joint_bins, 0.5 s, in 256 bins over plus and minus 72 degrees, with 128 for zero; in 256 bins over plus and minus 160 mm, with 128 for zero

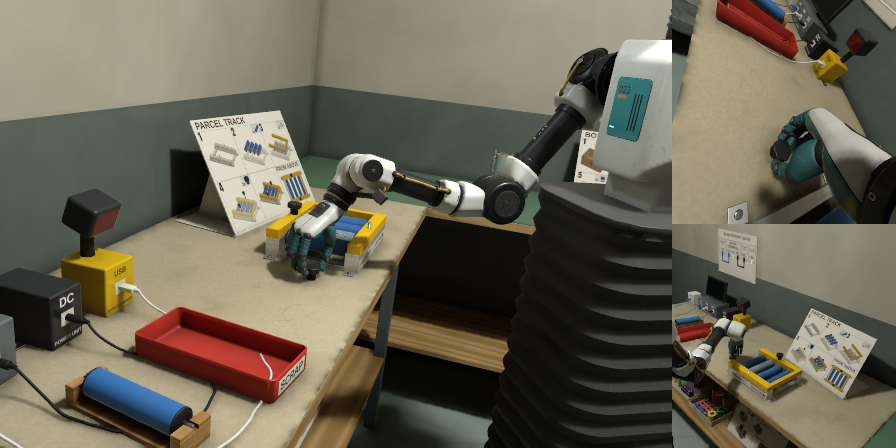R joints 30 -2 75 14 -71 -26, 597 -170 28, 0 0 -100, 90 44 0, 30, tips 15 25 124, 22 70 125, 3 69 125, -13 63 121, -28 65 109. Torso joints 421. Base. Camera 835 902 479, -24 -92 -30, -97 22 10

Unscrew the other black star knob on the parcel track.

128 128 128 128 128 128 127 128 120 128 128 134 128 128 134 128 128 139 128 128 139 128 128 128 128 128
